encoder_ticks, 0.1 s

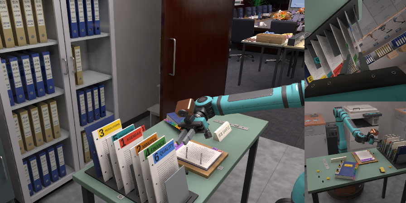R joints -24 -16 125 76 79 -85, 372 371 169, -30 91 -28, -91 -18 37, 22. Base. Camera -248 1011 695, 72 -58 -38, -62 -78 0
1776,1867,3476,2916,2951,1082,22,0,0,2048

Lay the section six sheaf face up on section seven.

1736,1860,3478,2946,2918,1009,22,0,0,2048
